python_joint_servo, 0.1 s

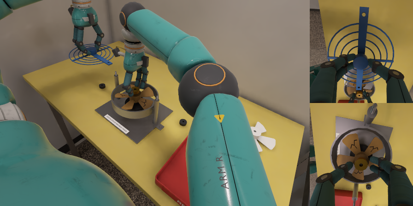R joints 143 -2 -80 42 109 -94 61, 443 244 113, 0 0 -100, 97 24 0, 39, tips 0 -29 146, 12 28 147, -12 28 146. L joints 11 113 35 91 -69 104 18, 436 475 182, 1 0 -100, 100 2 1, 26, tips 0 22 145, 12 -21 146, -12 -22 146. Torso joints 350. Base. Camera 111 -101 488, 58 44 -68, 65 -76 7
right.servo_j([2.497, -0.032, -1.392, 0.730, 1.903, -1.635, 1.057])
right.gripper.move(0.039)
right.move_thumb(0.000, -0.029, 0.146)
right.move_index(0.012, 0.028, 0.147)
right.move_middle(-0.012, 0.028, 0.146)
left.servo_j([0.196, 1.976, 0.615, 1.580, -1.197, 1.808, 0.309])
left.gripper.move(0.026)
left.move_thumb(0.000, 0.022, 0.145)
left.move_index(0.012, -0.021, 0.146)
left.move_middle(-0.012, -0.022, 0.146)
torso.move(0.350)
base.move(0.000, 0.000, 0.000)

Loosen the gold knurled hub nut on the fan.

right.servo_j([2.509, -0.036, -1.433, 0.722, 1.944, -1.619, 1.498])
right.gripper.move(0.040)
right.move_thumb(0.000, -0.029, 0.145)
right.move_middle(-0.012, 0.028, 0.147)
left.servo_j([0.191, 1.977, 0.612, 1.582, -1.196, 1.802, 0.308])
left.gripper.move(0.011)
left.move_thumb(0.000, 0.003, 0.138)
left.move_index(0.012, -0.006, 0.141)
left.move_middle(-0.012, -0.007, 0.141)
torso.move(0.352)
